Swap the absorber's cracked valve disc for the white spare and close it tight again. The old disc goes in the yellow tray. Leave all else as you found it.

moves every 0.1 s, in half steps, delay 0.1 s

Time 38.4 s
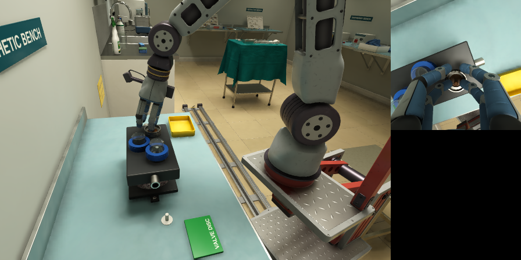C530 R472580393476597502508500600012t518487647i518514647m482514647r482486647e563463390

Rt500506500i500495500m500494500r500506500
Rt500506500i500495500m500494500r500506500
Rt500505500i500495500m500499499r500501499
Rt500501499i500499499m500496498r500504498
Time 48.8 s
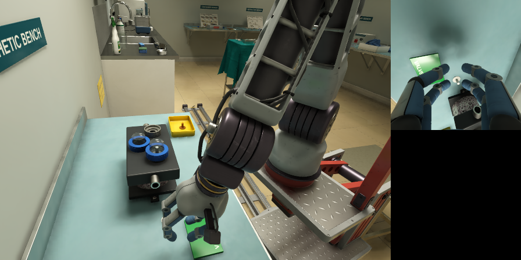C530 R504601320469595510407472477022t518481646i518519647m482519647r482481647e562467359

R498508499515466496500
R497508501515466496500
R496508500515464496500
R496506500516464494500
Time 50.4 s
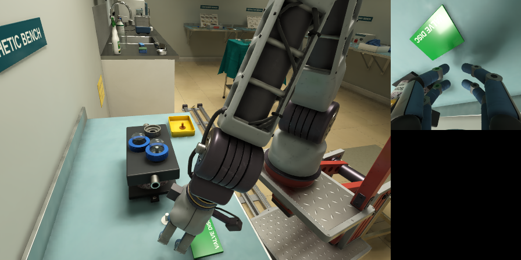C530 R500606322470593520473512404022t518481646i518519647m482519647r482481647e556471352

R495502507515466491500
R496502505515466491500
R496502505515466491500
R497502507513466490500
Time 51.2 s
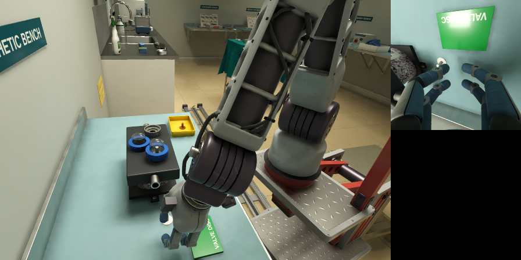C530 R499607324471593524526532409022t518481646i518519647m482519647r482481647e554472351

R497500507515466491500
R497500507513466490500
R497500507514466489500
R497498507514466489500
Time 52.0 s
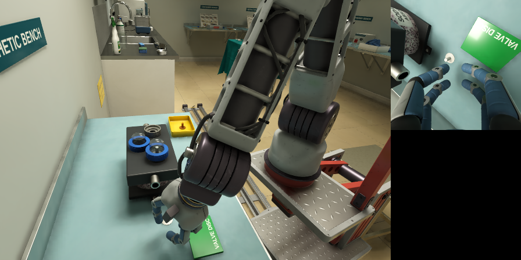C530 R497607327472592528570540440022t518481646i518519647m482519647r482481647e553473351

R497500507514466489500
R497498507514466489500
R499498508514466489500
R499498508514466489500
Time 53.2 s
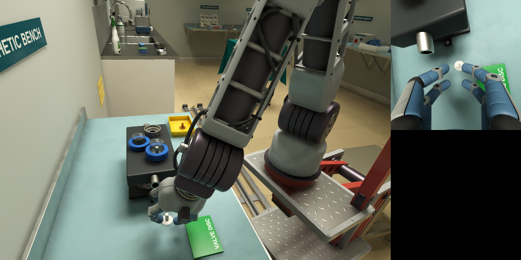C530 R496605333473590534596523517022t518481646i518519647m482519647r482481647e552473352

R498496510513468486500
R498496510512468488500
R498498505508480492500
R499498502503492497500
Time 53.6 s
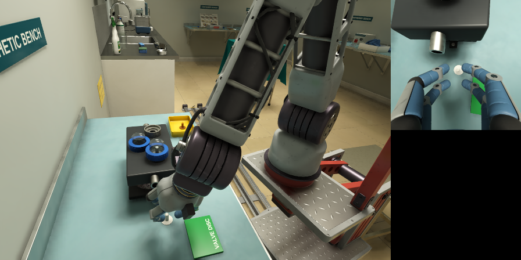C530 R495604335472589536591512540022t518481646i518519647m482519647r482481647e552473353

hold
hold
R500498504505488493500
R498496510509474489500
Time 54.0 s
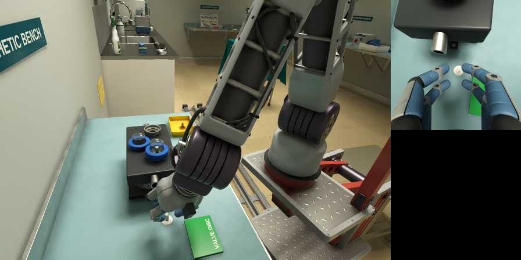C530 R495604335472589537590511542022t518481646i518519647m482519647r482481647e552473353

R498496510512472488500
R499498508508478491500
R498500504505488493500
hold
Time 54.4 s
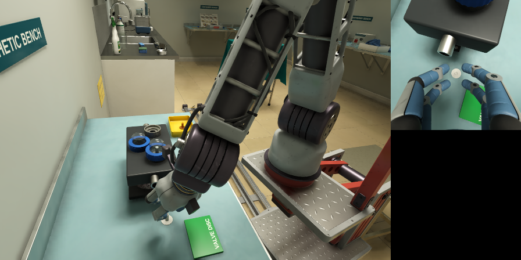C530 R495604337473588538582501557022t518481646i518519647m482519647r482481647e552472353

hold
hold
R495514507t500501500i500499500m500498500r500502500
R492528514t500503499i500495498m500495498r500505498
R490534518t500506498i500490497m500490497r500510497
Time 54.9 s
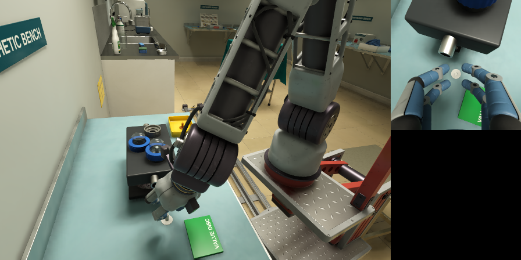C530 R494604338473588538582500558022t518481646i518519647m482519647r482481647e551473353

R492530514t500501500i500499500m500499500r500501500
R491526511i500503501m500503501r500497501
R493522510
R498514505r500497501
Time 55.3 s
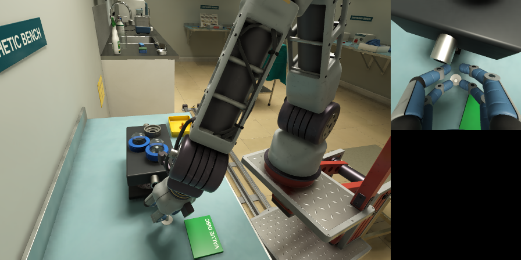C530 R492611341473588538582500558015t518484646i518515646m482515646r482485646e547476351

R499504502
hold
Rt500501500i500499500m500499500r500501500
Rt500504500i500496500m500496500r500505500
hold
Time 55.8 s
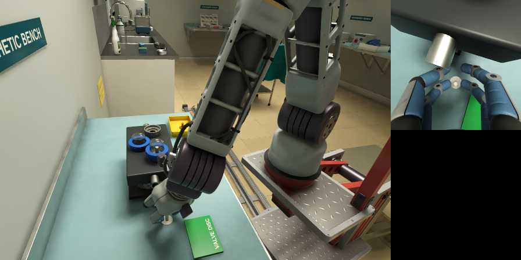C530 R492613341473588538582500558018t518483646i518517646m482517646r482483647e545476351

Rt500504500i500496500m500496500r500505500
Rt500504500i500496500m500496500r500505500
Rt500504500i500496500m500496500r500505500
Rt500504500i500496500m500496500r500505500
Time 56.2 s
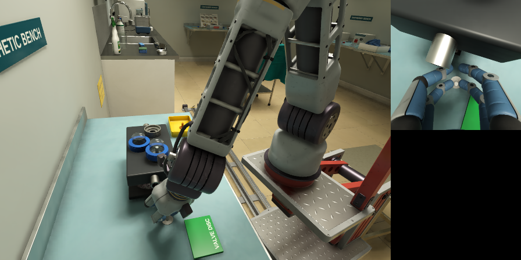C530 R492612341473588538582500558008t518489646i518512646m482512646r482488647e545476351

Rt500504500i500496500m500501500r500500499
Rt500504500i500496500r500500499
Rt500504500i500496500
Rt500501500i500498499m500496499r500504499
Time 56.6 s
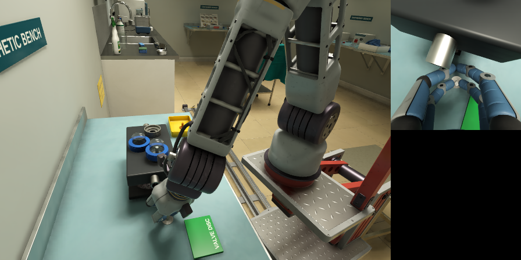C530 R492612341473588538582500558000t518493646i518508646m482513647r482489647e546476351

Rt500504498i500493497m500490497r500509497
Rt500502498i500496498m500493498r500506498
hold
Rm500495498
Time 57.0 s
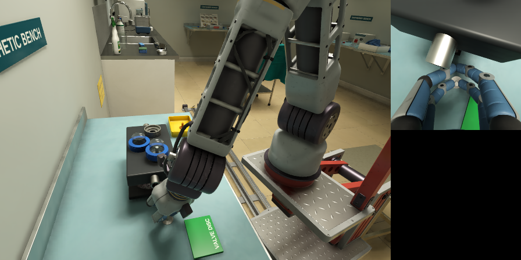C530 R492612341473588538582500558000t518494646i518507646m482511647r482490647e545476351

Rt500502499
hold
R505486493
R510466487500502500500
R519444478500504500500
R526434470500508500500
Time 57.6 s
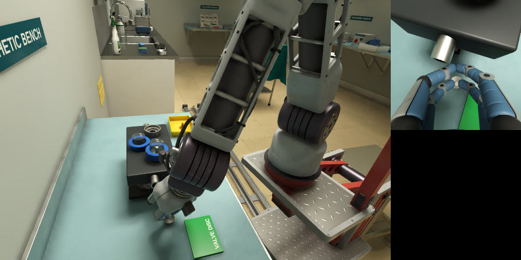C530 R493608340473588538582500557000t518494646i518507646m482511647r482490647e548475352

R525420474500510500500
R516410483500510500500
R509398495500510500500
R502390505500512500500
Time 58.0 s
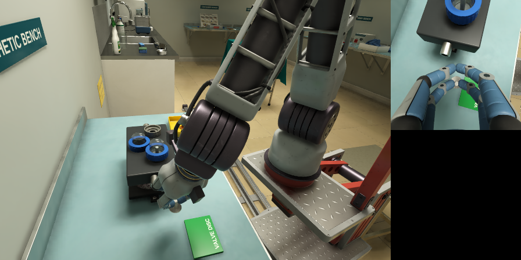C530 R498591335476588540586500552000t518494646i518507646m482511647r482490647e558469357

R494390519500512500500
R488394532503512499500
R480414557503514499500
R472438579500514500500
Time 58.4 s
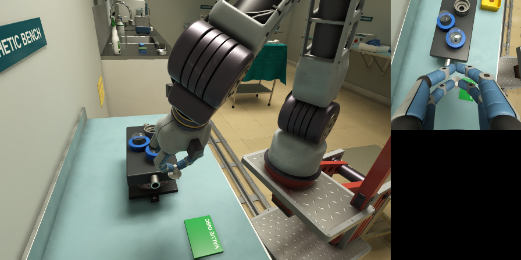C530 R496568340479588542590500544000t518494646i518507646m482511647r482490647e567464368

R466464598500512500500
R463484604502510501500
R461496608502510501500
R463498608502510501500
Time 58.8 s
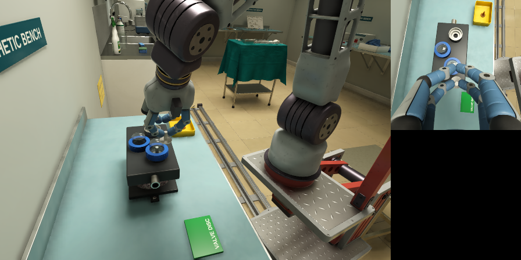C530 R489561360483589543593500536000t518494646i518507646m482511647r482490647e570462377

R463500608502510501500
R463502604502510501500
R466512592502508501500
R469526576502506501500
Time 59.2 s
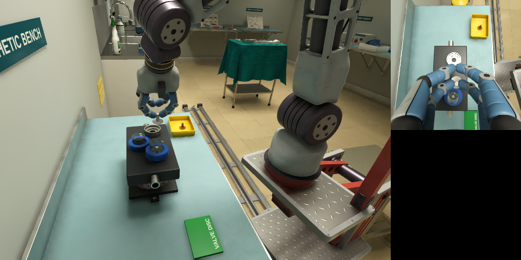C530 R481562382486589544596500529000t518494646i518507646m482511647r482490647e569462381

R473540562
R477546553500502500500
R485546535
R493540516
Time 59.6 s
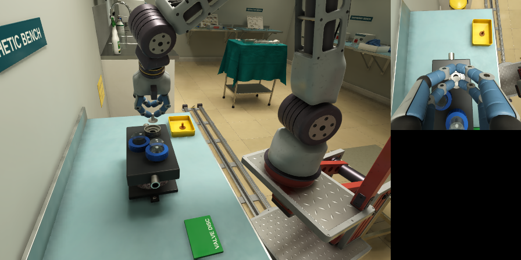C530 R475570394488589545596500527000t518494646i518507646m482511647r482490647e562463383

R498524505
hold
hold
R499500497
hold
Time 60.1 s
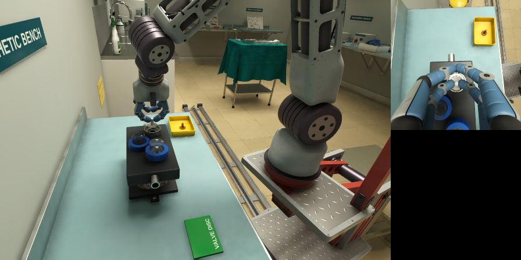C530 R475574396487588545596500527000t518494646i518507646m482511647r482490647e559464383

hold
R502512501
R502522501
R500522500
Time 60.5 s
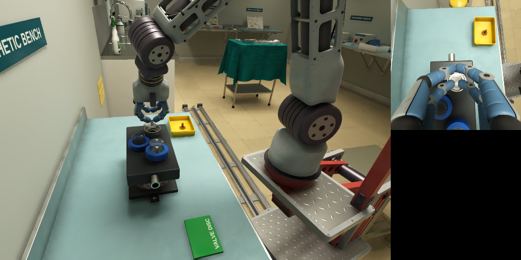C530 R475575396487588545596500527000t518494646i518507646m482511647r482490647e558464383

R500516500
R500514500
R500512500
Rt500498500i500501499m500498499r500502499
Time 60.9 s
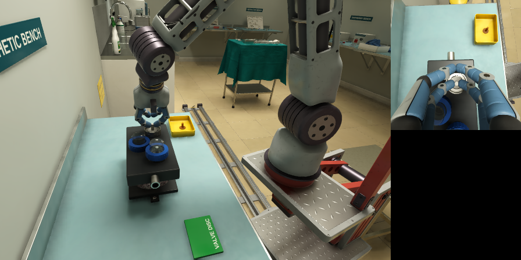C530 R475579396487588545596500527000t518494646i518507646m482511647r482490647e556465382

Rt500492501i500507500m500504500r500495500
R500502500t500488501i500512501m500507500r500491500
Rm500507500r500491500
Rr500494500
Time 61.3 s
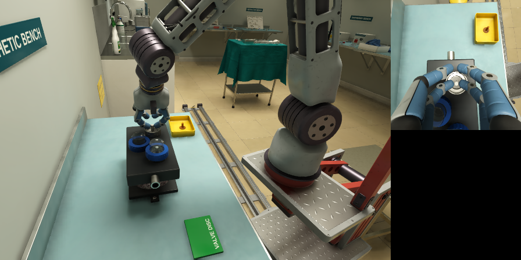C530 R475580396487588545596500527011t518486647i518513646m482515646r482486646e555465382

hold
hold
hold
hold
R500480500500502500500
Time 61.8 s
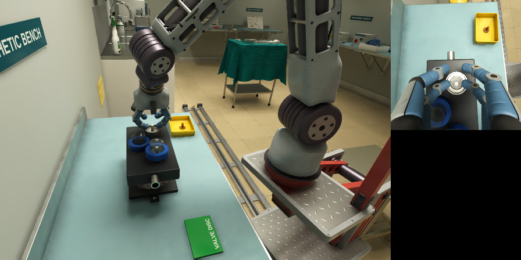C530 R475580396487588545596500527022t518481647i518519647m482519647r482480646e555465382

R501462498497504501500t500499500i500501500m500501500r500499500
R499456493491514505500t500495500i500505500m500504500r500496500
R496464489483522508500t500492500i500508500m500507500r500493500
R494472484481528509500
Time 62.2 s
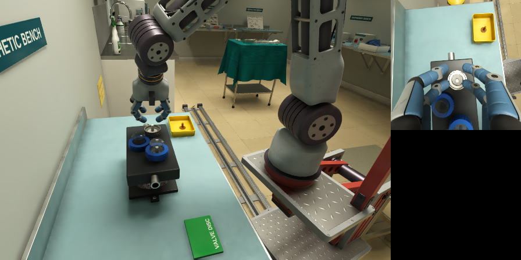C530 R474573395488590542598503520028t518478647i518522647m482521647r482478646e559464383

R494478480480530506500m500504500
R493488477480530506500
R493492477480530506500
R493494477481530505500
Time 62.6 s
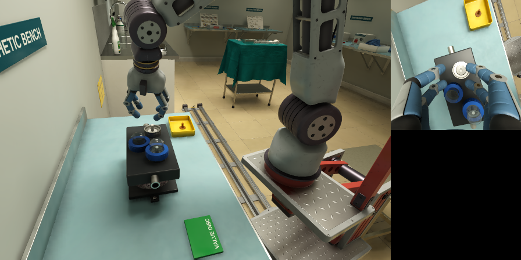C530 R473569390491595531600510498038t518473647i518527647m482526647r482474647e560464384

R493496477481532503500
R493500477481532503500
R493502477481532503500
R493504477482532501500
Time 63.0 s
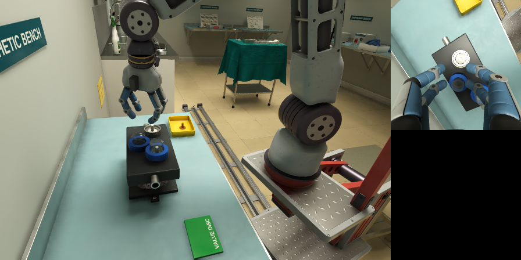C530 R472569385495598519596510475038t518473647i518527647m482527647r482473647e559464385

R493504475480532500500
R492506473480532500500
R492508473483530499500
R492510474486526498500
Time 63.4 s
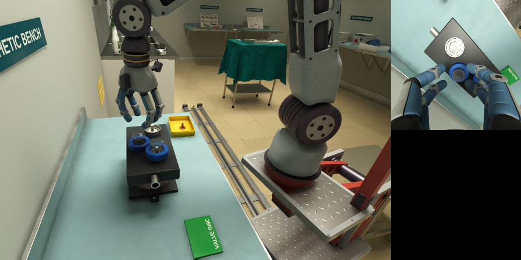C530 R471570379498600507588505452038t518473647i518527647m482527647r482473647e556465385

R493506477488520497500
R495504487492512499500
R498502495
R502500501500500500500
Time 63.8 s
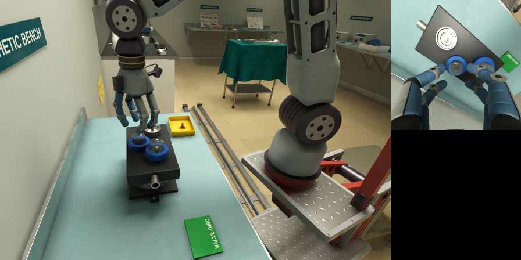C530 R469571375500600500581500441038t518473647i518527647m482527647r482473647e553466385

hold
R500502500t500503500i500497500m500498500r500502500
R500516500t500502499i500497499r500501500
R501528498t500506498i500491497m500492498r500507498
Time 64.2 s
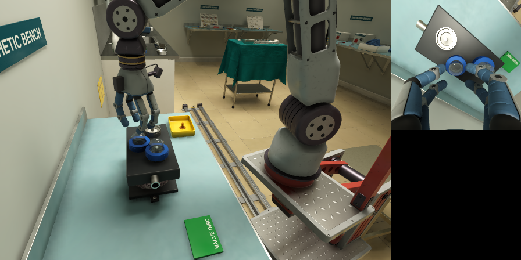C530 R469571375500600500581500442035t518475647i518526647m482526647r482474646e554466385

R499534497t500502500i500498500m500499500r500501500
R498532499t500501500i500498500m500497500r500503500
R500528500t500506499i500491498m500491498r500509498
R502522501t500499500i500501500m500501500r500500501
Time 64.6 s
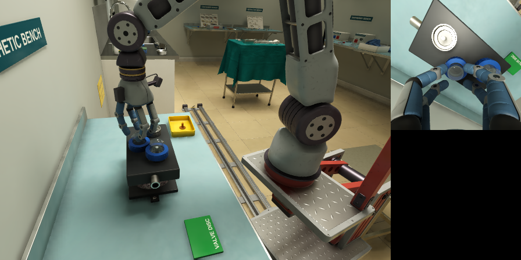C530 R469578375500600500581500442028t518478646i518521646m482522646r482478646e551467384

R500514500t500498501m500503501
hold
Ri500503501r500498500
Rt500502500i500500501m500499500r500502500
Rt500505500i500496501m500495500r500506500
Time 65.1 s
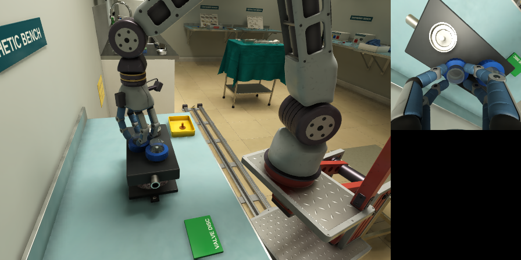C530 R469581375500600500581500442030t518477647i518523646m482522647r482477647e549467384

Rt500505500i500495500r500505500
Rt500505500i500494500m500495500r500506500
Rt500505500i500494500m500495500r500506500
Rt500505500i500494500m500495500r500506500
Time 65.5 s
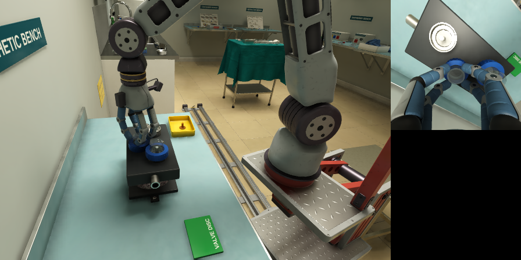C530 R469581375500600500581500442019t518483647i518518647m482518647r482483647e549467384

Rt500504499i500494498m500494498r500505498
Rt500508496i500487494m500487494r500512494
Rt500513493i500480490m500480490r500519490
Rt500513494m500481492r500520491
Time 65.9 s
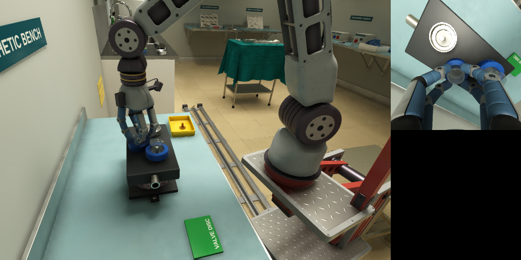C530 R469580375500600500581500442015t519485647i518515646m482515646r482485646e549467384

Ri500482492m500483493
Rr500519492
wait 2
R501478503500508500500
R502456505500516500500
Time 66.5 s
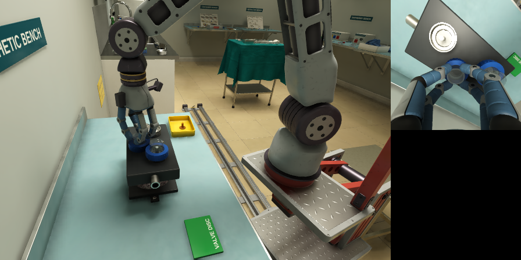C530 R469581375500600500581500442013t519486646i518515646m482514646r482486646e549467384

R504446511500526500500
R505452518500532500500
R509458524500536500500
R509464528500538500500
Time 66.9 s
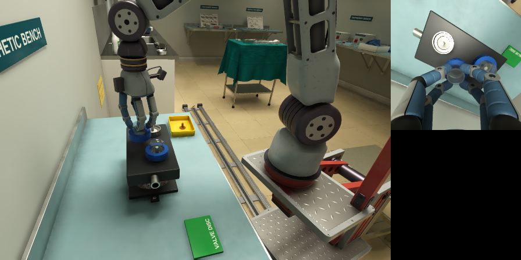C530 R470571377500600500570500429013t519486646i518515646m482514646r482486646e554465385

R510472531500538500500
R513478536500538500500
R514488539500538500500
R515498541500538500500
